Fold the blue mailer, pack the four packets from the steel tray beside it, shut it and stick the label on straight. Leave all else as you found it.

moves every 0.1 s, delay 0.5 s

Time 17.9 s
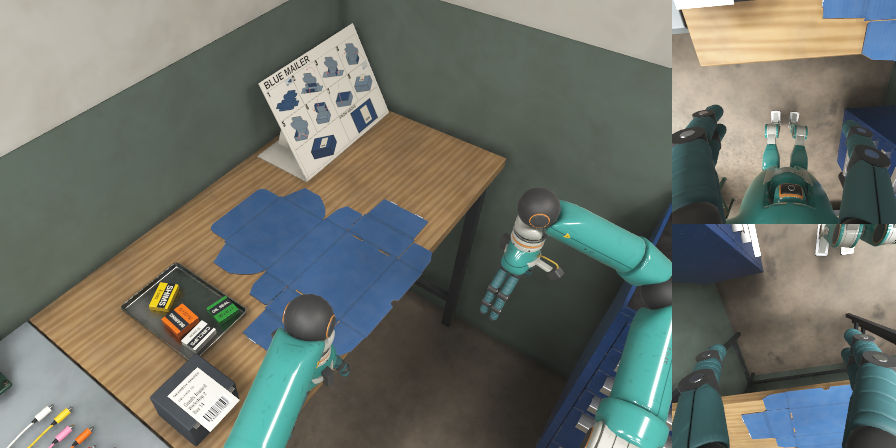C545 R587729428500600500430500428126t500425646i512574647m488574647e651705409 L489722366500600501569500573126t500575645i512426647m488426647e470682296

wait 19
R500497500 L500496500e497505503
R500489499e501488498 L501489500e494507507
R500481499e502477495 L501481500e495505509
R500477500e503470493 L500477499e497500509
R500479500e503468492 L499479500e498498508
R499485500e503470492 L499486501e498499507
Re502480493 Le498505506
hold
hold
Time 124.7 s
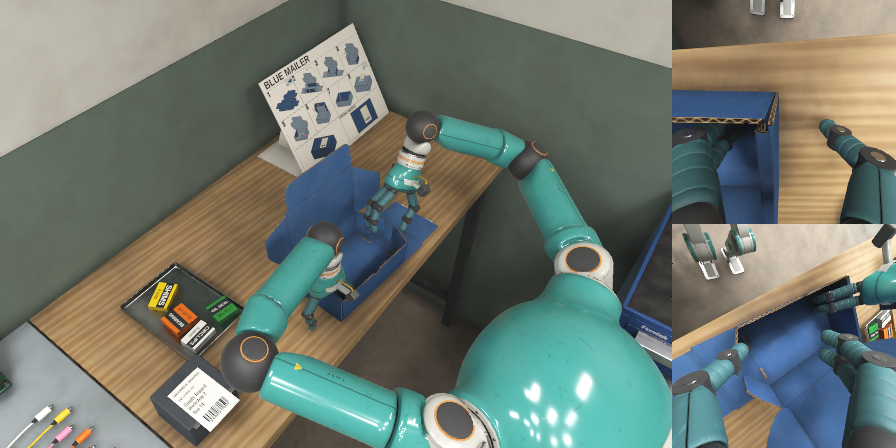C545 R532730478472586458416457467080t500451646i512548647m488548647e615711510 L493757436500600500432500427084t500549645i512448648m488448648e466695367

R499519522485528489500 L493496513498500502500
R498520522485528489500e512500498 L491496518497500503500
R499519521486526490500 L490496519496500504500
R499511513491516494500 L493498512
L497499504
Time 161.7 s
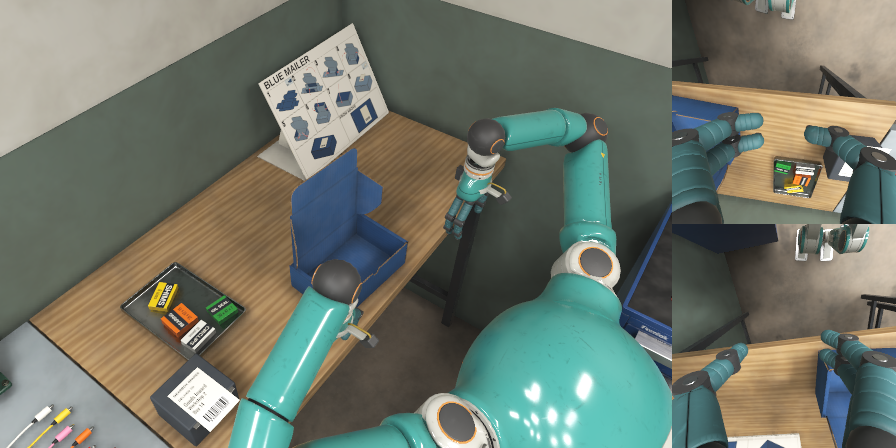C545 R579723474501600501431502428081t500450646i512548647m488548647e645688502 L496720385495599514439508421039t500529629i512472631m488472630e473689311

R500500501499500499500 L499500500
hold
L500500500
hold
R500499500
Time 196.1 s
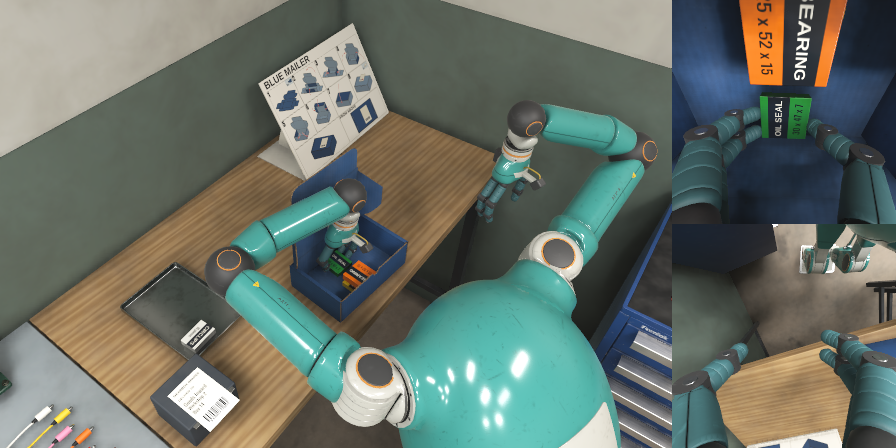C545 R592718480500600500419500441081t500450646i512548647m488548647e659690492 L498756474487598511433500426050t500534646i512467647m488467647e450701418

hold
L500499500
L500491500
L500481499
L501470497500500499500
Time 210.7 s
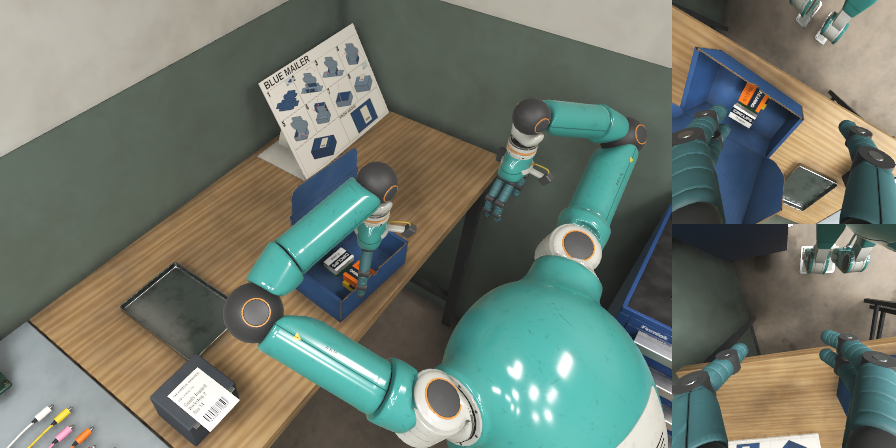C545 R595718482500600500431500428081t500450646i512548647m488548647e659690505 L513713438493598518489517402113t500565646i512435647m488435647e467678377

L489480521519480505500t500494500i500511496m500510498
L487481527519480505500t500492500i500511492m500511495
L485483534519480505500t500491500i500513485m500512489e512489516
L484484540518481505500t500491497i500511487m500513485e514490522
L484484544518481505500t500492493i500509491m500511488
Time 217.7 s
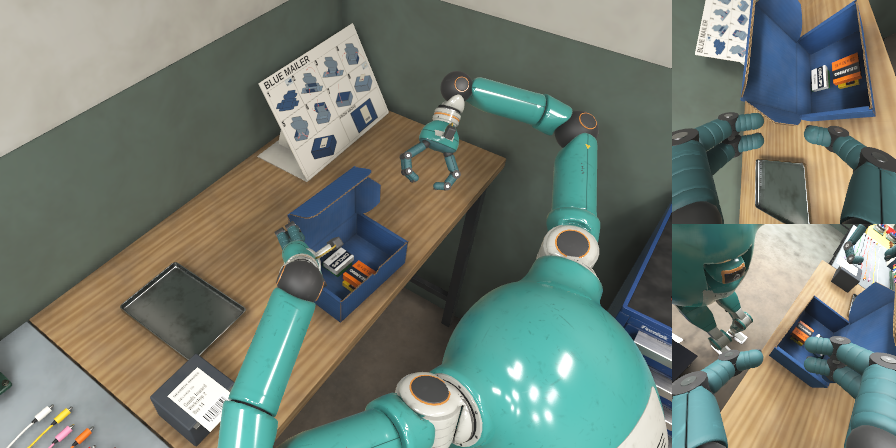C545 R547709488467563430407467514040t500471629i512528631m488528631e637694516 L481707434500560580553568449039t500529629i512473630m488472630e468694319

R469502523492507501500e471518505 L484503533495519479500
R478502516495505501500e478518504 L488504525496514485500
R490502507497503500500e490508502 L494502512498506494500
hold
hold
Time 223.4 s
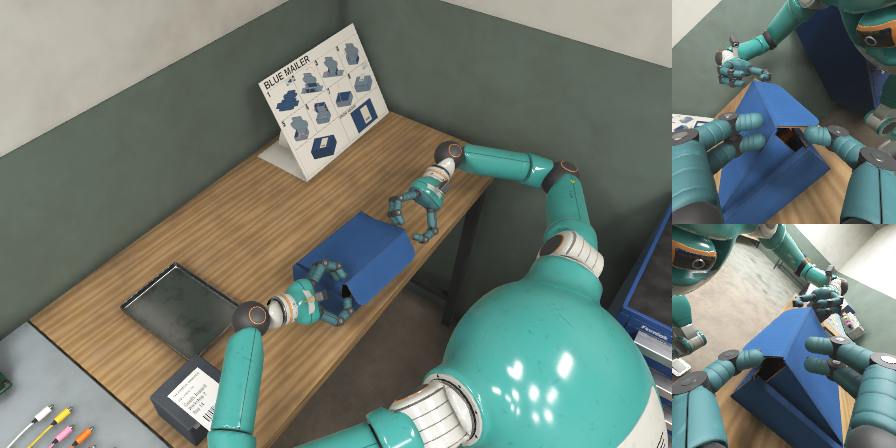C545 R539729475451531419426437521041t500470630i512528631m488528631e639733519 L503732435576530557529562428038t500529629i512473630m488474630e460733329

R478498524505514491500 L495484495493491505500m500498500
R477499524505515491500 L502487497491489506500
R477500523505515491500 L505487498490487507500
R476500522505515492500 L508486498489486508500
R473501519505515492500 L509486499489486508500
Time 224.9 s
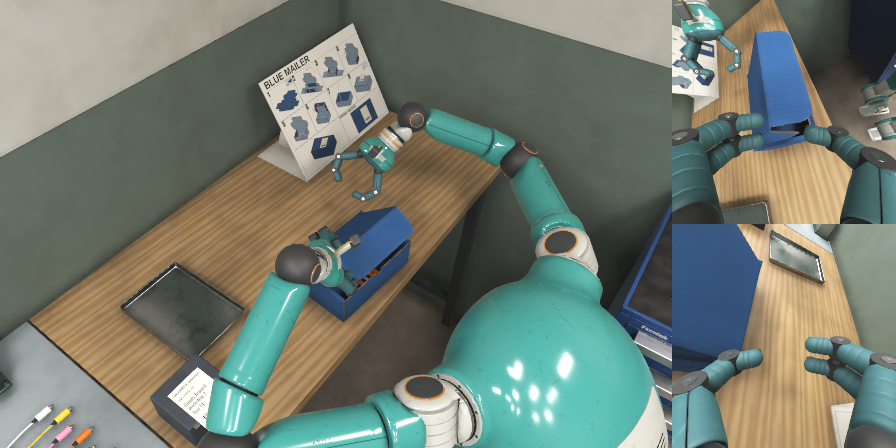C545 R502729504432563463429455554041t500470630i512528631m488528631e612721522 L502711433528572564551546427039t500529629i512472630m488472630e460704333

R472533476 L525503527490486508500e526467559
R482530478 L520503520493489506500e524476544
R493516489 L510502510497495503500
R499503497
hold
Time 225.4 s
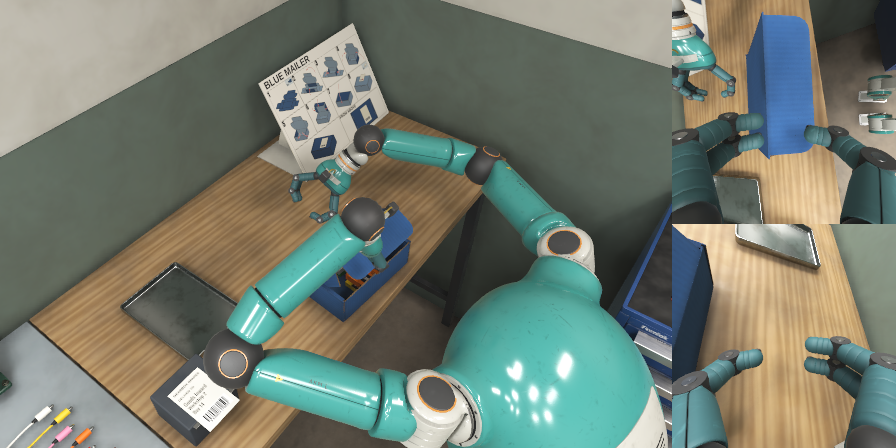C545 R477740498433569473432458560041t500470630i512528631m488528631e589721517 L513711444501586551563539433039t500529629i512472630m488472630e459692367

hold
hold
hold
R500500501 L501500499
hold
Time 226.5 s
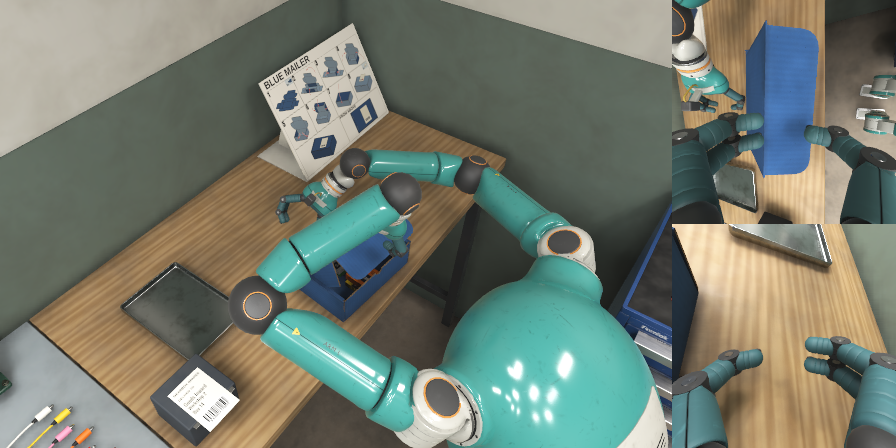C545 R471750491433569474433458561041t500470630i512528631m488528631e582725514 L520712451489590543569538438039t500529629i512472630m488472630e468682385

L492520507509500510500
L491518507511500512500
R500500500500500500500t500500499 L492516507510500510500
L494515506507500507500t500501501
L498516502504500504500
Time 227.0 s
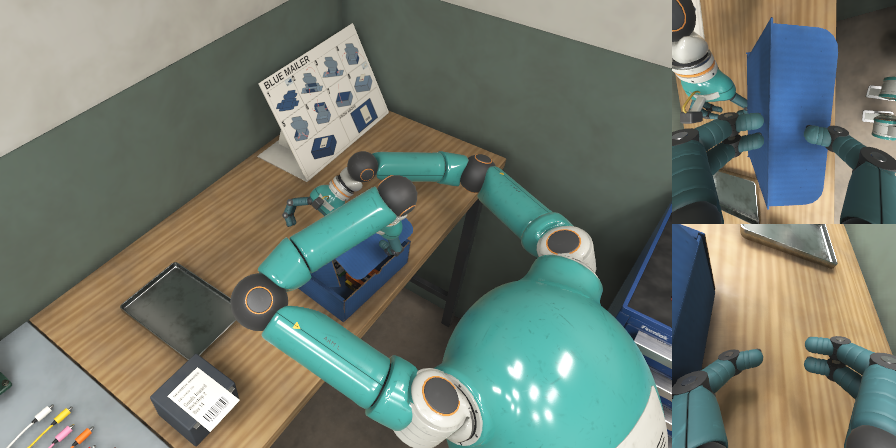C545 R475750489433569474433458561040t500471630i512528631m488528631e586726516 L518720458486588545568541439039t500529629i512472630m488472630e468686389

L501518498
L504518496499500499500
L505517496496500497500
L509514497494500494500t500499500e500503503
Rt500499501 L512510497493500492500t500498499e503501505
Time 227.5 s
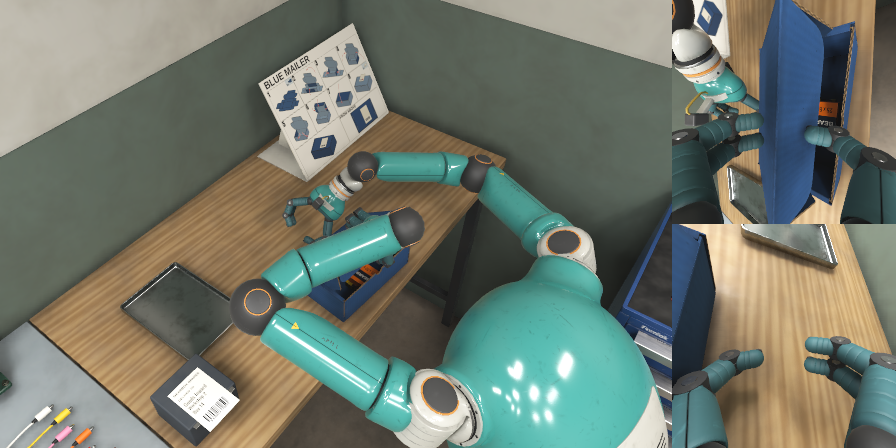C545 R475750489433569474433458561040t500471629i512528631m488528631e586726516 L514728462473577558559561447040t500529629i512472630m488472630e467690389

L515504498492500491500t500497499m500503500
L517502499490500489500
L513503499488500487500m500504500
L507505498487500486500t500501500m500504500
L503508497488500486500t500501500
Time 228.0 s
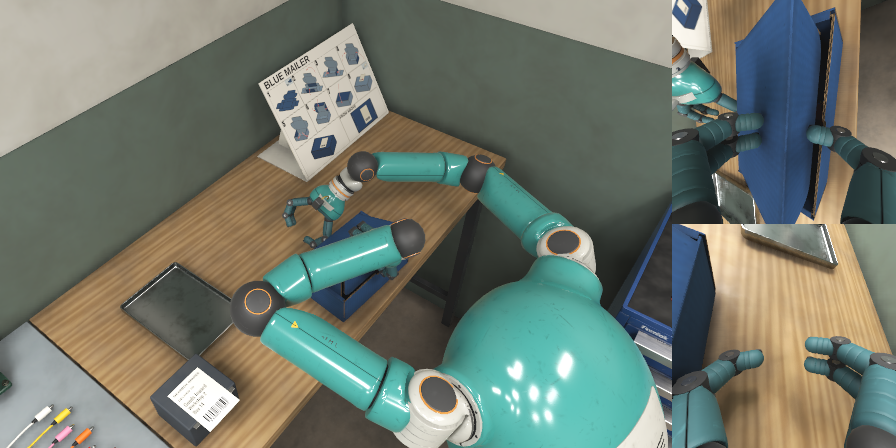C545 R475750489433569474433458561040t500471629i512528631m488528631e586726516 L517737460477581553562555444043t500531630i512472630m488470631e466694391

L502510497489500487500m500504499
L502511498490500488500
L502512499491500490500
L501509500494500494500
hold
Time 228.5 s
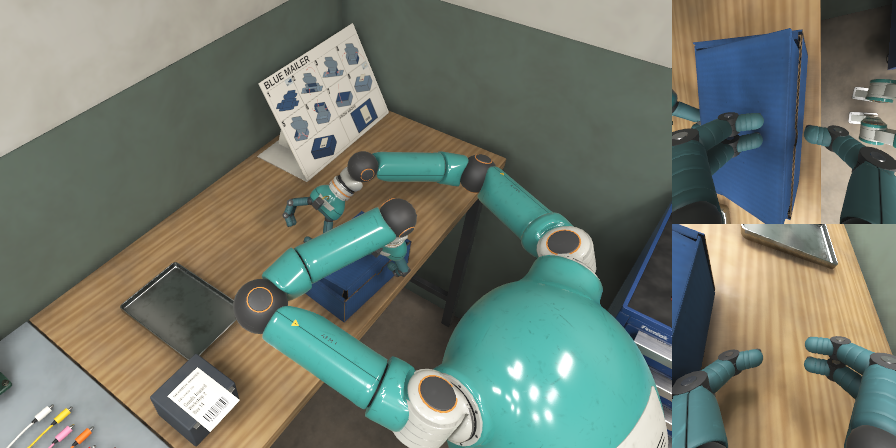C545 R475750489433569474433458561041t500470630i512528631m488528631e586726516 L524739458496593536571527436040t500529629i512472630m488471631e467696394

Lm500500501
hold
Lm500499502
hold
Lm500498502
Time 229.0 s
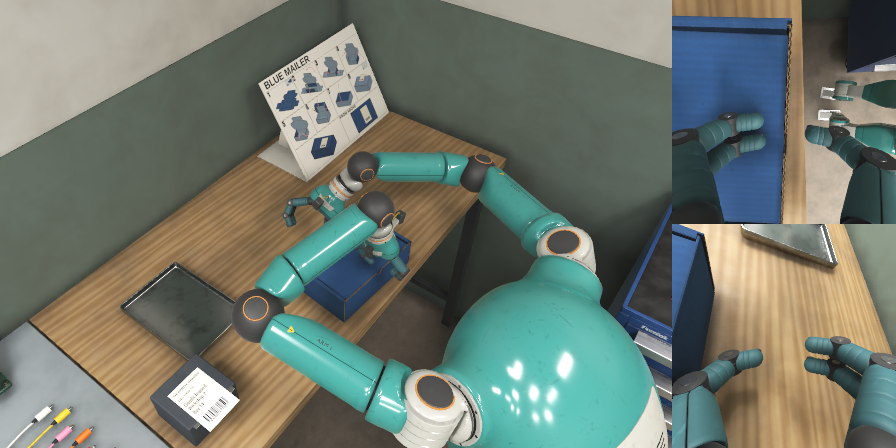C545 R475750489433569474433458561041t500470630i512528631m488528631e586726516 L525744457513597521574505433039t500529629i512472630m488474629e465703394

R499500499
Lm500497503
hold
Lm500497503
Lm500496503
R502491508 L499495499
R506475521 L497481497500501500500
R513464529 L495473492500504501500m500499500
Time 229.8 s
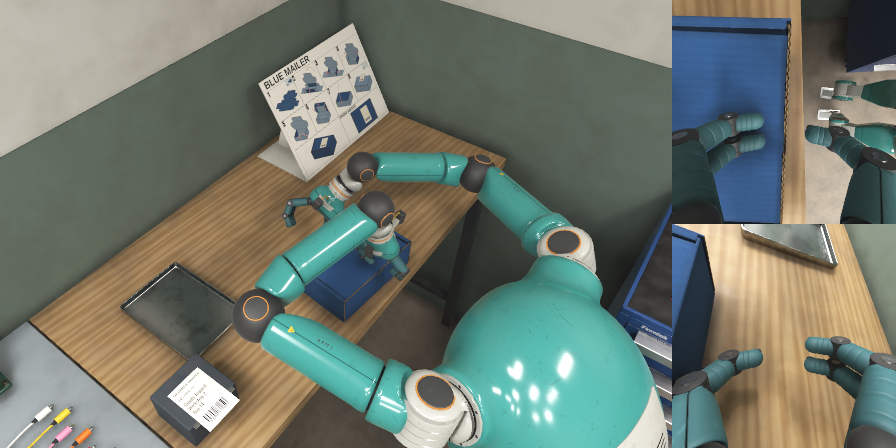C545 R475750488433569474433458561041t500470630i512528631m488528631e586726516 L525744457512597521574505433039t500529629i512472630m488474630e465703394

R524462529 L492475484500509502500m500501499
R531466525501499499500 L489484477500513502500m500502498
R535468521502498499500 L487490471499517503500
R538473515503495498500 L486493468499519503500
R543481507506490497500e528485506 L486493468499520503500e491497473
R546489498508486495500e528486504 L486494468499520503500
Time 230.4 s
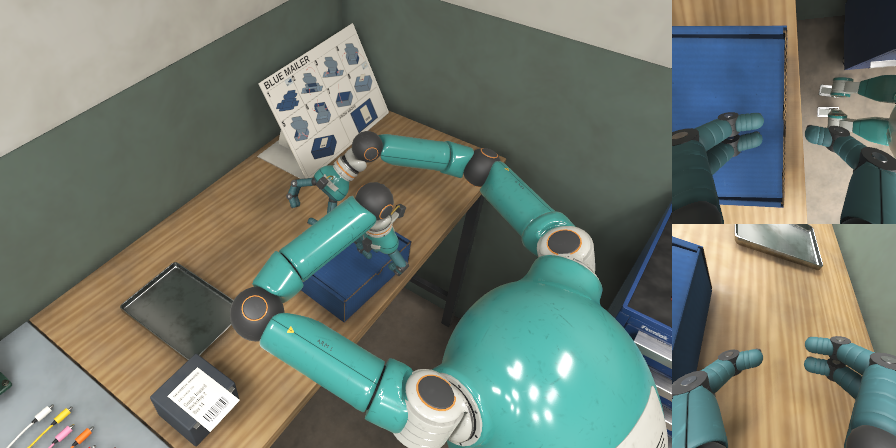C545 R479739497433569474433458561041t500470630i512528631m488528631e588722517 L524736455512597521571506430041t500530629i512472630m488471632e465700393

R550494493510483493500 L486493468499520504500
R551497490511481493500 L486494468499520504500
R552498489512480493500 L486494468498520503500
R552497488512480493500 L487494468498519503500
R551497488511480493500 L487493468499519503500
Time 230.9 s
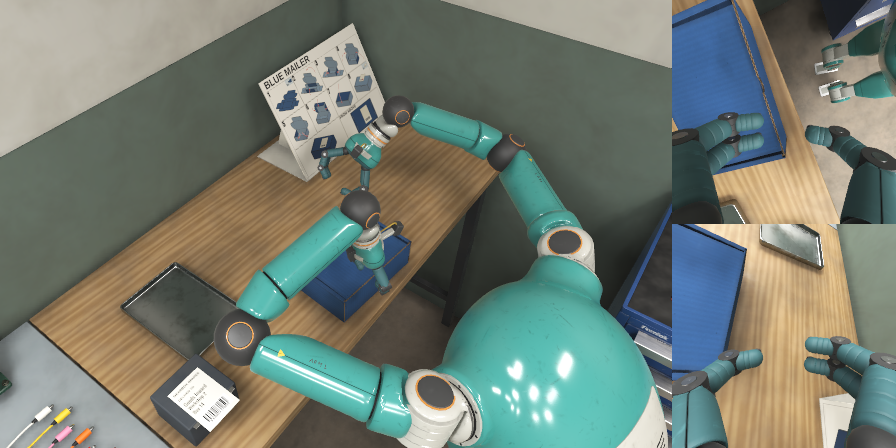C545 R503724505440574471423456547041t500470630i512528631m488528631e605713521 L516730436513598515540508409040t500530629i512472630m488472630e460698377

R551498488511480492500 L486493467499520503500
R552498488511481492500 L486494467499520504500e502494467
R552497488511481493500e527487495 L486494468498520504500e503492464
R552497488512480493500e527485493 L487493468498520503500
R552497488512480493500 L487493468499520503500
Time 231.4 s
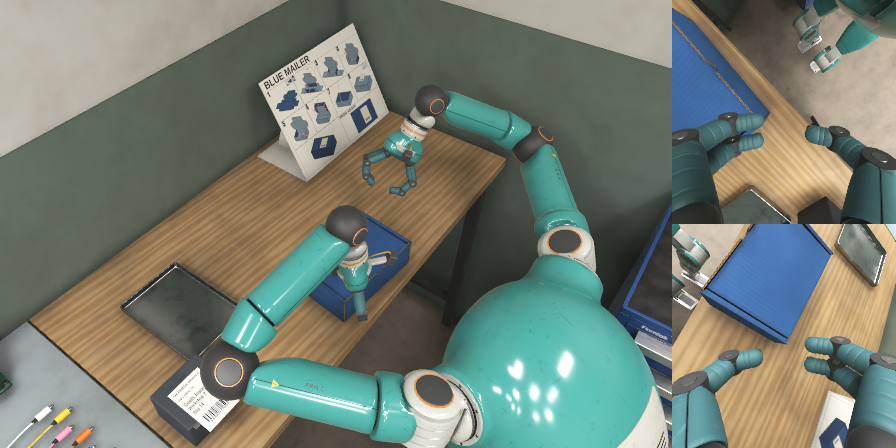C545 R531723499460587470409460507041t500470630i512528631m488528631e620708522 L509727419511599509505509400040t500530629i512472630m488472630e457699362

R551497488511481492500 L486494468499519503500
R552497488511480492500 L486494467499520503500
R552497488511480493500 L487494468499520503500
R552498488511481493500 L487493468499520504500
R552498488512481493500 L487493467499520504500
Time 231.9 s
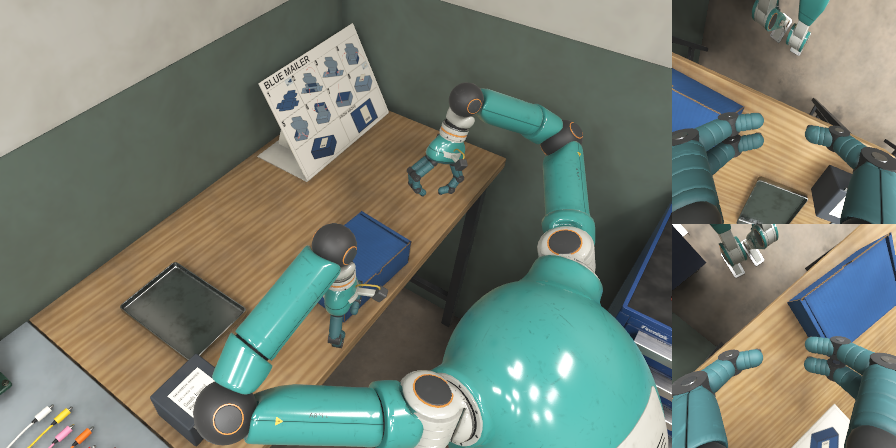C545 R557722493478595478408473471041t500470630i512528631m488528631e632703520 L502724403507600504471506404040t500530629i512472630m488472630e458697347

R540498490509485494500 L490495475499515503500
R519499495 L495498488499507501500
R504500500500498498500
hold
hold
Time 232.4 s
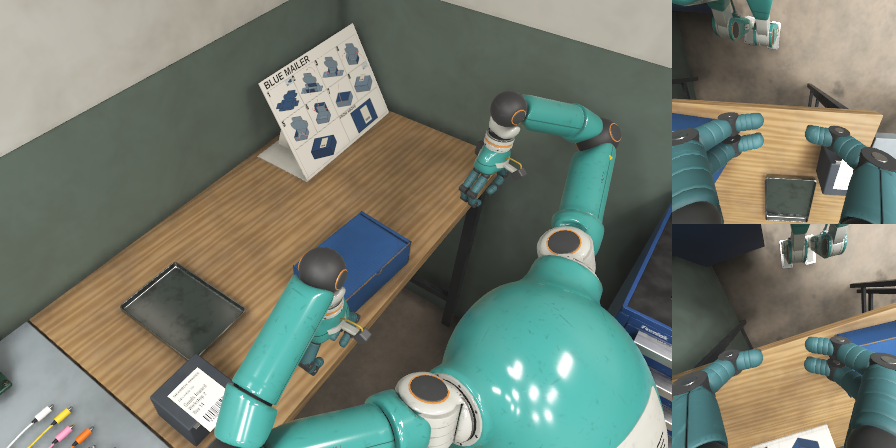C545 R588720486497600497426495433041t500470630i512528631m488528631e654694510 L494720383501600501435502424040t500530629i512472630m488472630e467695321

hold
hold
R500500500
hold
hold
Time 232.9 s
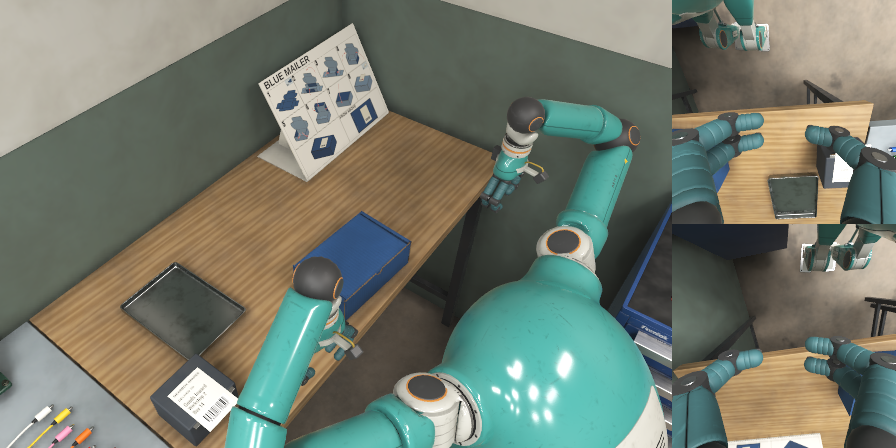C545 R594720485500600500431500428041t500470630i512528631m488528631e657693507 L493719380500600500431500428040t500530629i512472630m488472630e470693317

hold
Lt500505506i500494506m500494506
Lt500517514i500480514m500480514
Lt500533516i500464516m500465516
Lt500535511i500461510m500462510
Lt500525504i500474503
Lt500516499i500488499m500487499
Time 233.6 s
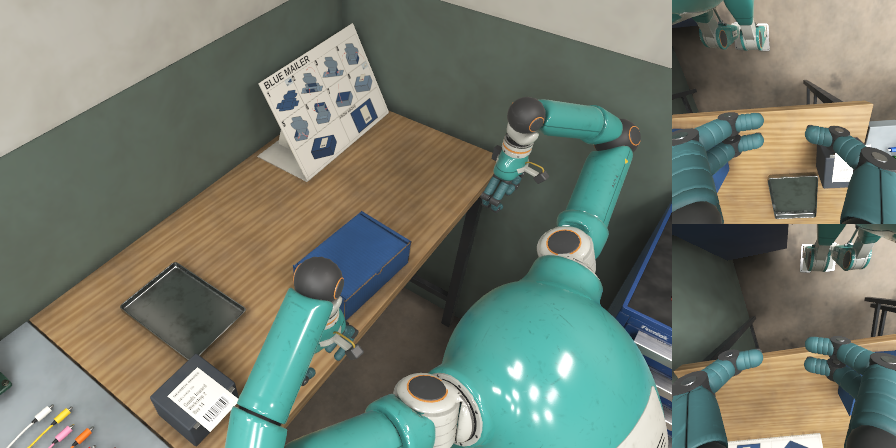C545 R594720485500600500430500428041t500470630i512528631m488528631e657693507 L493719380500600500431500428040t500530629i512472630m488472630e470693317

hold
hold
Li500499500 B499501501
B492503511
B479506528
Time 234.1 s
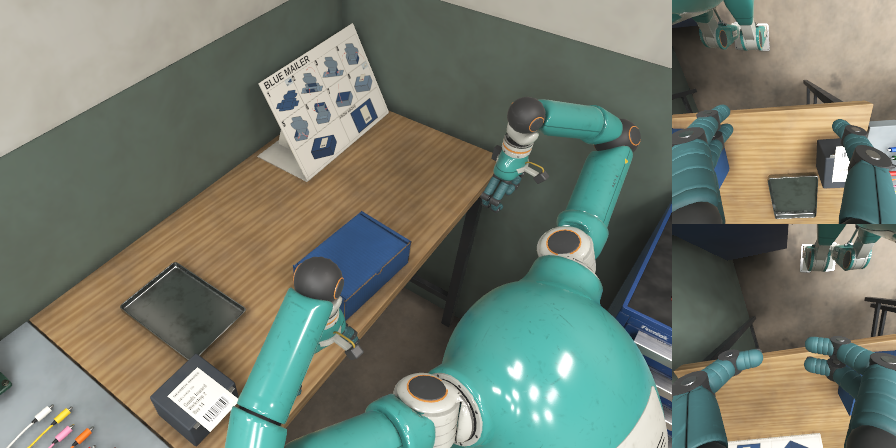C545 R594720485500600500430500428041t500470630i512528631m488528631e657693507 L493719380500600500431500428124t500569647i512428647m488428647e470693317

B467509545
R503498495501500501500 B461511552
R501499498 B463511549
L500500501 B473508536
B488504517
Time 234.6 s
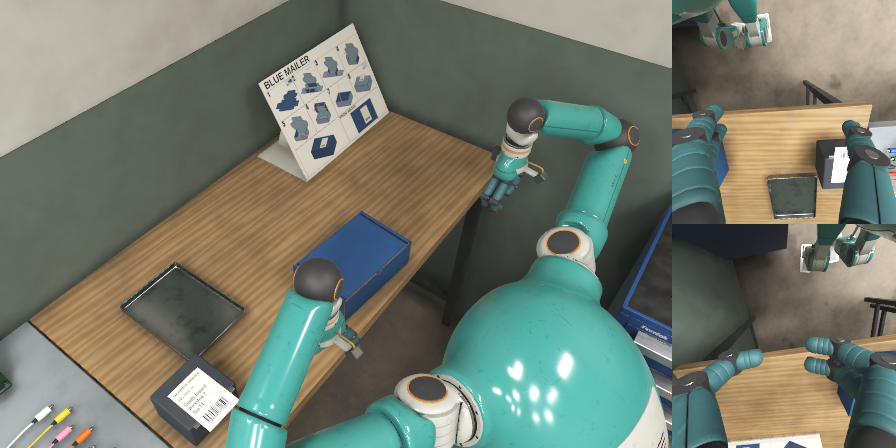C545 R592720484501600499432500427041t500470630i512528631m488528631e654693506 L493720377500600500432500426126t500575645i512426647m488426646e474694309

hold
hold
hold
hold
hold
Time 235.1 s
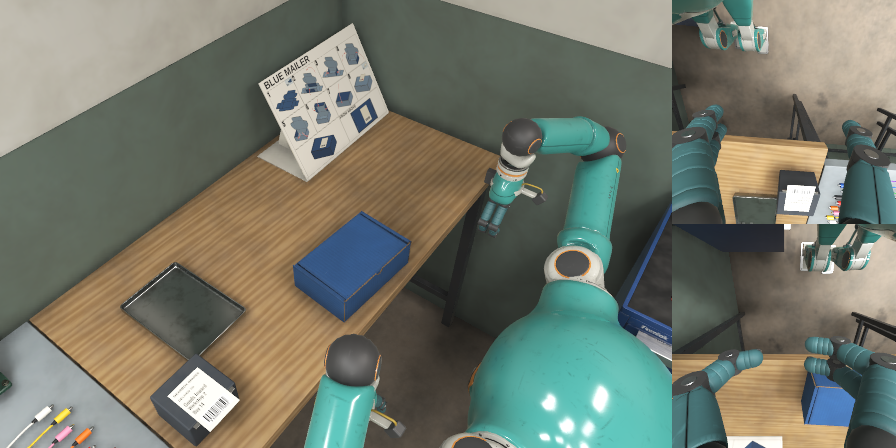C545 R587719466500600501444500417041t500470630i512528631m488528631e645693500 L506719345500600501445501417126t500575645i512426647m488426646e494693279

hold
hold
hold
L488498497507495498500t500496500i500503500m500504500
L474495494514489497500t500488500i500512500m500512500e557480459
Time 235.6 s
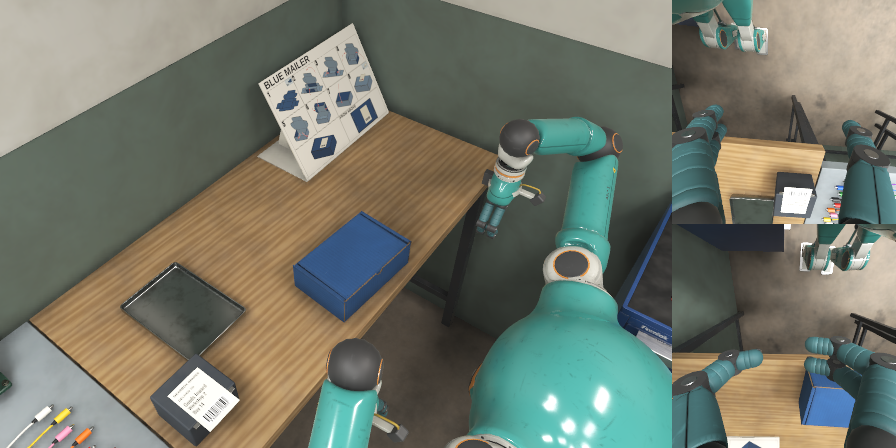C545 R586719467500600500445500417041t500470630i512528631m488528631e644693500 L506719345500600500445500416126t500575645i512426647m488426646e495693279

L466493491518486497500t500488500m500512500e563480462
L462493491520485497500t500490500i500511500m500511500e551490473
L458494491521483497500t500493500i500510500m500511500e541497480
L457495490522483497500t500494500i500511500m500512500
L458497490521483497500t500494500i500511500m500511500
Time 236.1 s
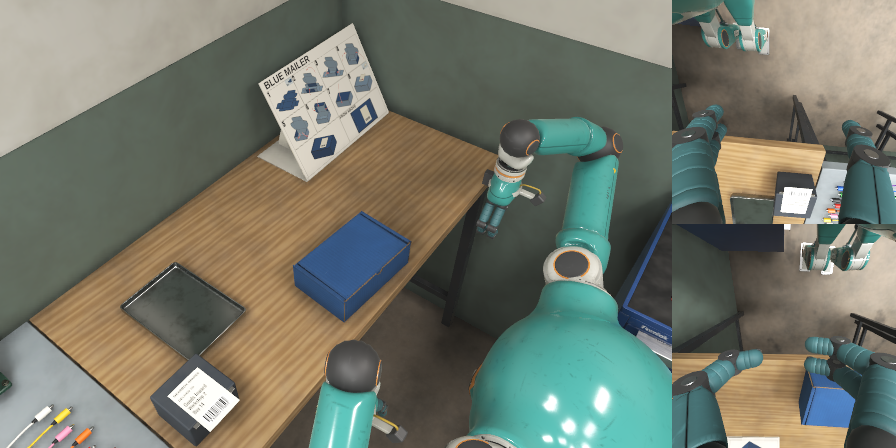C545 R586720467500600500445500417041t500470630i512528631m488528631e644693500 L502719344502600507450507414126t500573646i512428647m488429647e507689270

L459500490521483496500t500494500i500511500m500511500
L458502490522483496500t500493500i500511500m500512500e511509492
L459504490522483497500t500492500i500511500m500512500e505516492
L459506491521483497500t500491500i500511500m500512500e502518493
L460507491520483496500t500491500i500512500m500512500e499519494
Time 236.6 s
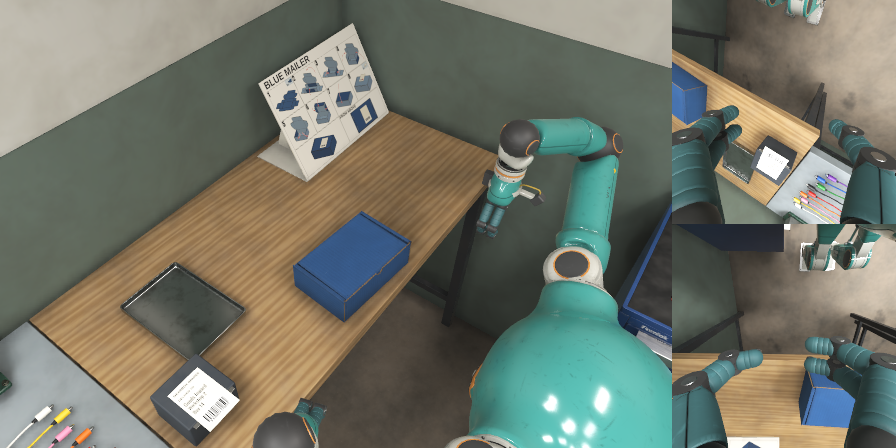C545 R586720466500600500445500417041t500470630i512528631m488528631e644693500 L481715340501590544477543413094t500558646i512446647m488448647e527687260

L467506493517486497500t500491500i500512500m500512500e498515496
L483503497509493499500t500492500i500513500m500511500
Lt500489500i500506500m500506500
Lt500488500i500506500m500504500
L501500500t500488500
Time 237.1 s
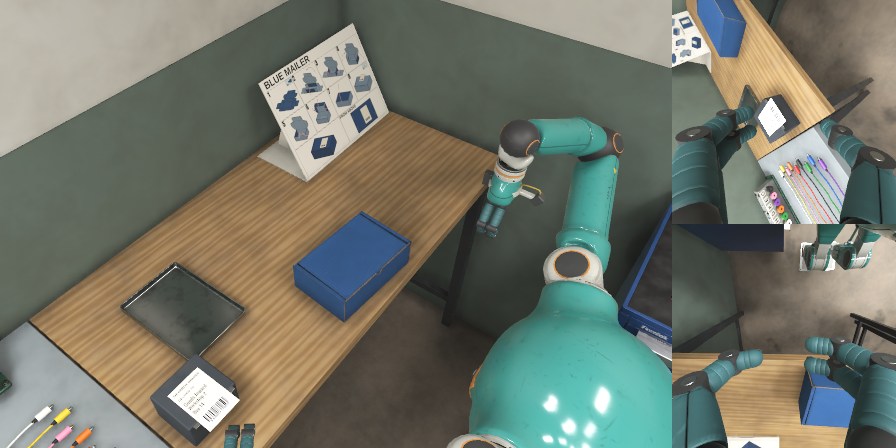C545 R586720466500600500445500417041t500470630i512528631m488528631e644693500 L458717335488566574506575434067t500547646i512462647m488464647e529695256

Lt500497499i500505499m500504499
L500502501t500497500i500501500m500501500
L499512509504500500500t500493498i500504499m500504499
L498525518508500501500t500485496i500509497m500509497e496512498
L496531523509500502500t500498500i500500499m500499500e493518498
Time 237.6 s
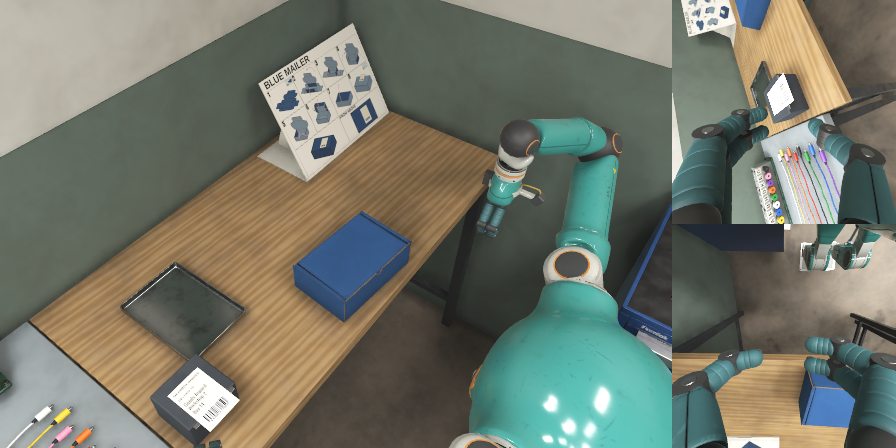C545 R586720467500600500445500417041t500470630i512528631m488528631e644693500 L452717334481557580513582444042t500534646i512474647m488476647e529697256

L496532524510500503500t500502501i500497501e492518499
L497532524510500502500e490520500
L497530522509500502500i500497501e489521501
L498520514506500502500
hold
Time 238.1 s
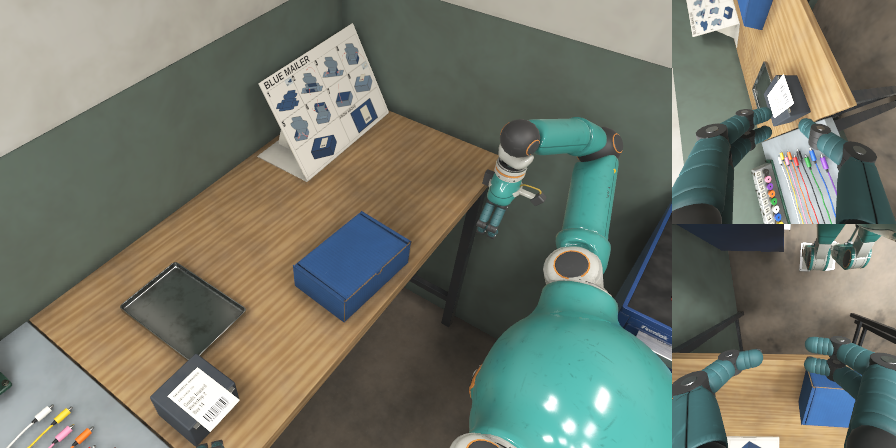C545 R586719466500600500445500417041t500470630i512528631m488528631e644693500 L451724339481551584512586450020t500520644i512482645m488483645e527701255

L500501500
hold
L500501501
L497509512500501500500
L494518524500502500500
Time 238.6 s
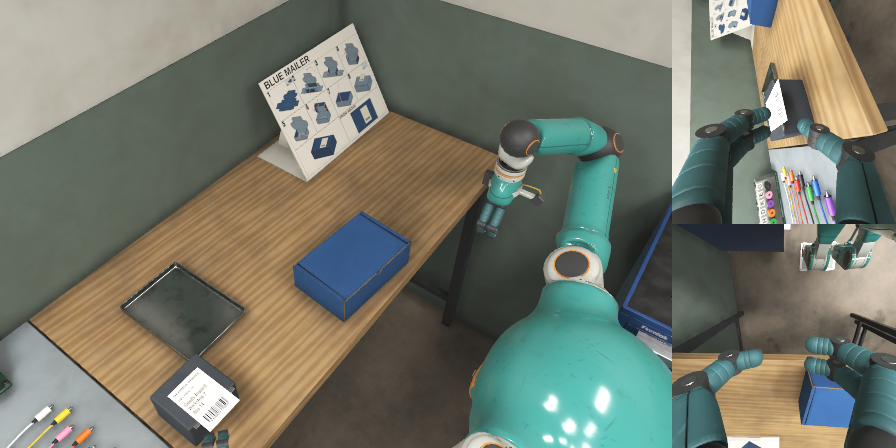C545 R586720466500600500445500417041t500470630i512528631m488528631e645693500 L449738349480537590508593464029t500524645i512478647m488478646e523709255

L493514525
L495506519
L497501515500500500500
L498500515
L497500516
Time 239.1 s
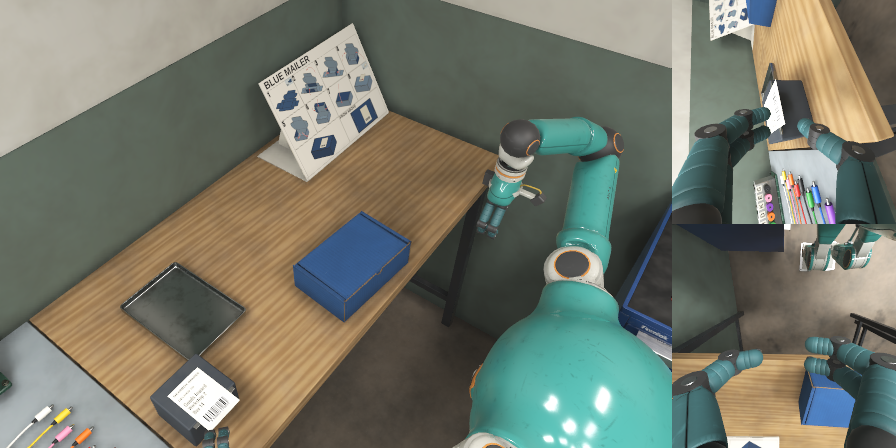C545 R586720466500600500445500417041t500470630i512528631m488528631e645693500 L448742354481537591507593464029t500524645i512477647m488478646e518708257

L497500515
L498500510
hold
hold
hold
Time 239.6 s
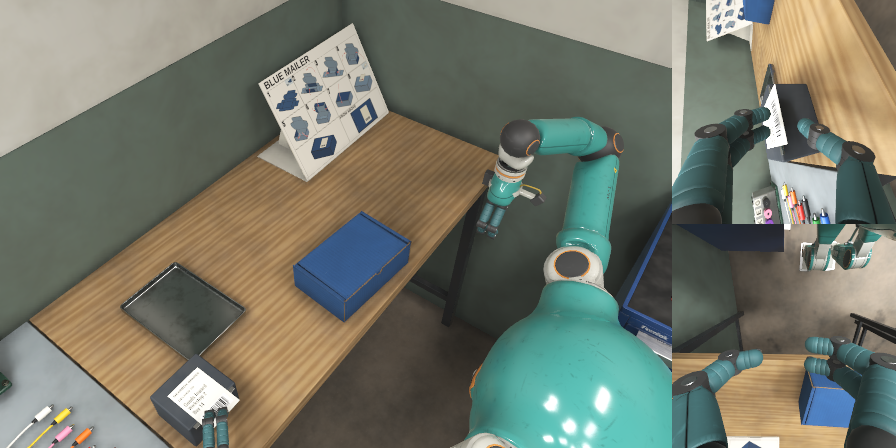C545 R586720466500600500445500417041t500470630i512528631m488528631e645693500 L446743363481537591507593464030t500524645i512477647m488478646e512707261

Lt500495500i500505500m500504500
hold
Li500505500m500504500
Lt500495500i500505500m500504500
Lt500495500i500505500m500504500
Li500505500m500504500
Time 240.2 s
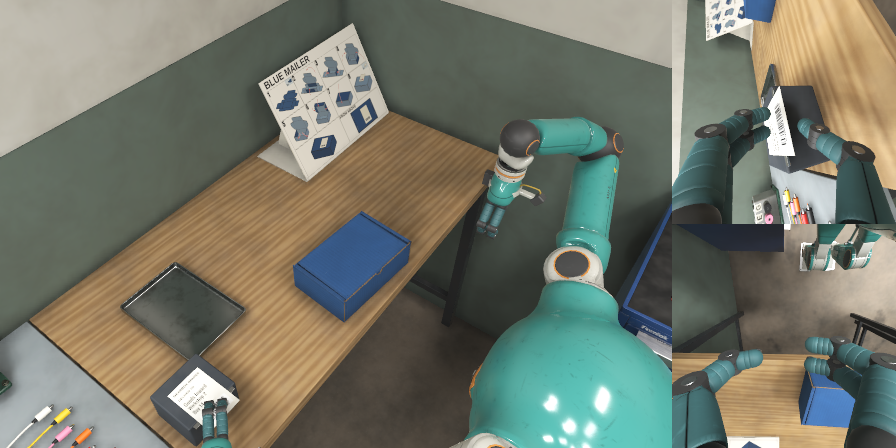C545 R586720466500600500445500417041t500470630i512528631m488528631e645693500 L445743366481537591507593464029t500524645i512477647m488478646e509705263

Lt500495500i500505500m500504500
Lt500495500i500505500m500504500
Li500505500m500504500
Lt500495500i500505500m500505500
Lt500495500i500505500m500505500
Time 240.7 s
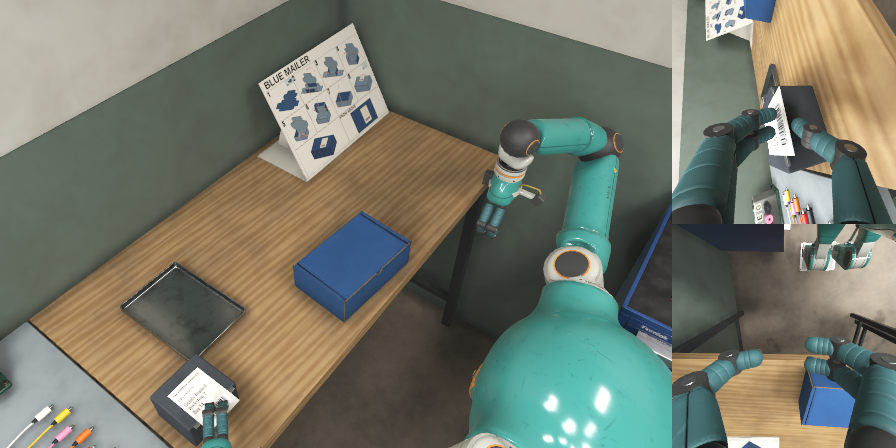C545 R586720466500600500445500417041t500470630i512528631m488528631e645693500 L445743366481537591507593464015t500516645i512485647m488484646e509705263

Lt500495500i500505500m500505500
Li500501499m500505500
Lt500498499i500503499m500501500
Lt500488494i500511495m500508496
Lt500478487i500520490m500516491
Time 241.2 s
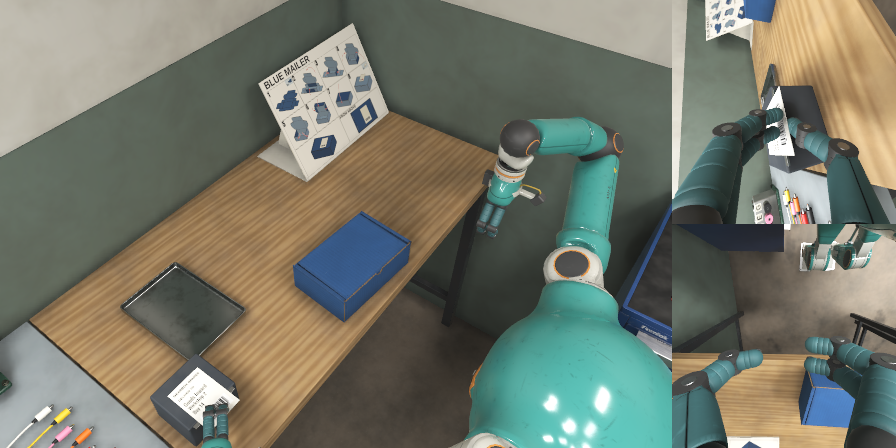C545 R586720466500600500445500417041t500470630i512528631m488528631e645693500 L445743366481537591507593464001t500509646i512492647m488490646e509705263

Lt500470480i500526486m500523487
L500498500499500499500m500521488
L499493500i500525486
L499489500498500498500t500473482m500521489
L499486500498500498500
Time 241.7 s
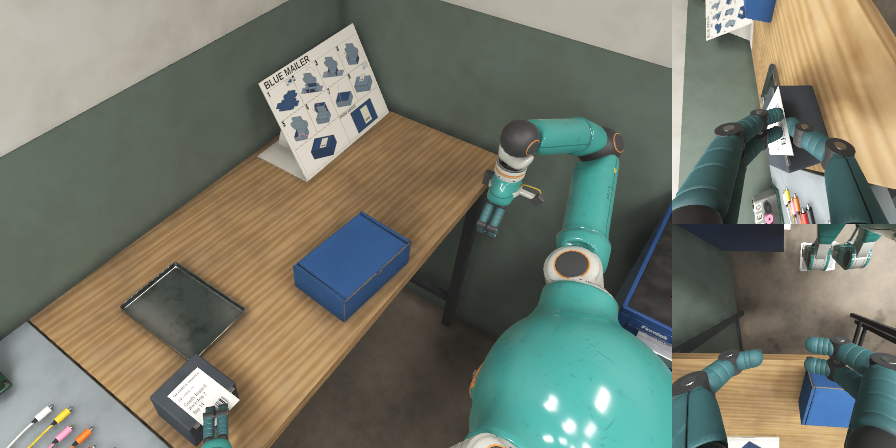C545 R586720466500600500445500417041t500470630i512528631m488528631e645693500 L445743366481537591507593464000t500508646i512492647m488493646e509705263

L499485500498500498500t500474483
L499484500498500498500m500521488
L499483499498500498500
L499481498498500497500
L499485498498500497500
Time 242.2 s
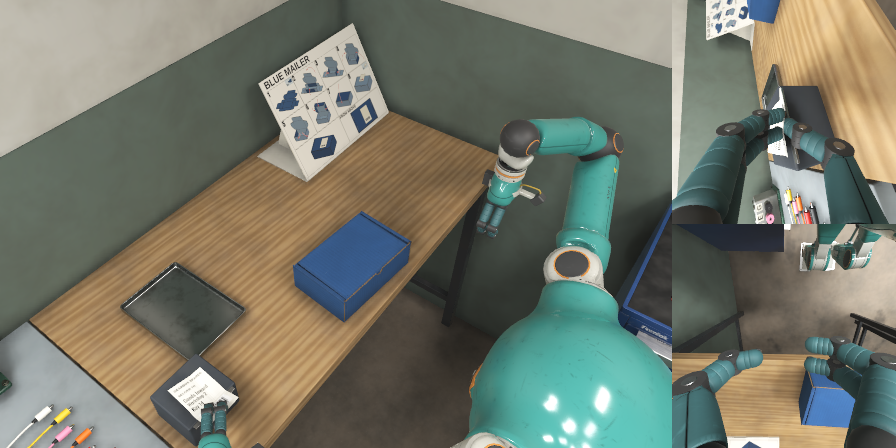C545 R586720466500600500445500417041t500470630i512528631m488528631e645693500 L445739366482539590509592462000t500505644i512494646m488494646e509704263

L500492499
hold
hold
hold
Rt500508500i500492500m500492500 L503493479502500498500
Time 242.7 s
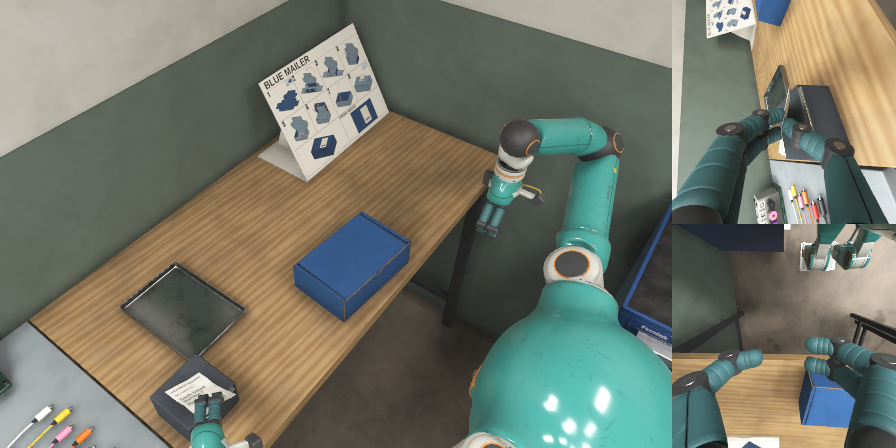C545 R586720466500600500445500417041t500470630i512528631m488528631e645693500 L445730366484543589514590459000t500505644i512494646m488494646e509702263

Rt500503499i500498500m500498500 L506486460504499495500
Rt500508497i500494498m500494498 L509484458505499494500
Rt500502500i500495500m500495500 L512487471505499495500
L516491492504500496500
Rt500501501i500496501m500496501 L520495512502500497500
